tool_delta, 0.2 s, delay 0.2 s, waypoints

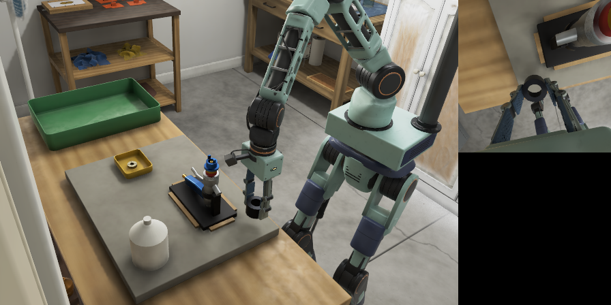R 106 762 843, 0 100 1, -55 -1 83, 52. Base. Camera 1698, 3 58 82, 100 -4 0

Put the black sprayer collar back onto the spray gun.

R500500499500501501491 B500500500
